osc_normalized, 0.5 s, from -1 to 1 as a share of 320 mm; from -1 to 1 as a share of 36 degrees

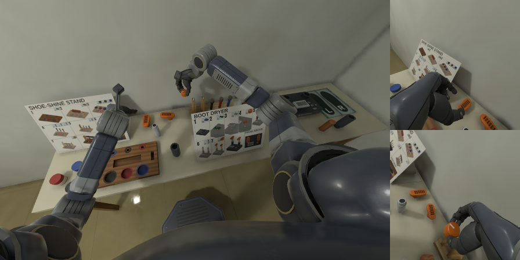R 634 -87 301, -1 0 -100, 88 48 -1, 27, tips 14 27 124, 24 69 125, 6 68 125, -10 43 56, -22 41 51. L 571 182 300, 61 -36 -71, -50 -86 0, 21, tips 16 -21 125, 15 -72 126, 7 -43 74, -10 -40 66, -21 -39 59. Base. Camera 103 -18 743, 54 -13 -83, -23 -97 0

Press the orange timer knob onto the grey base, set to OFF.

[0.000, -0.003, 0.000, 0.000, 0.000, 0.000, 0.74, 0.000, 0.000, 0.000, 0.000, 0.000, 0.000, 0.000, 0.000, 0.000, 0.000, 0.000, 0.000, 0.000, 0.000, 0.000, 0.000, -0.003, 0.001, 0.000, 0.000, 0.000, 0.56, 0.000, 0.000, 0.000, 0.000, 0.000, 0.000, 0.000, 0.000, 0.000, 0.000, 0.000, 0.000, 0.000, 0.000, 0.000, -0.116, -0.290, 0.005]
